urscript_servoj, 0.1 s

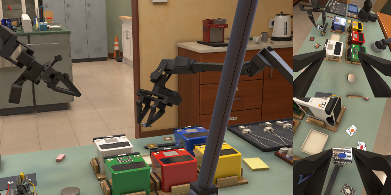R joints 35 47 46 29 78 101, 487 -50 94, -15 48 -86, 94 34 3, 39. L joints 20 -5 104 50 73 102, 351 202 250, -8 -75 -66, -99 0 13, 66. Camera -676 387 494, 91 -35 -25, -36 -93 -2
servoj([0.6130, 0.8215, 0.8113, 0.5124, 1.3618, 1.7577]) # right
rq_move(103) # right
servoj([0.3573, -0.0899, 1.8219, 0.8696, 1.2806, 1.7846]) # left
rq_move(0) # left

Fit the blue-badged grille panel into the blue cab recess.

servoj([0.5966, 0.7900, 0.8033, 0.4931, 1.5140, 1.5749]) # right
rq_move(109) # right
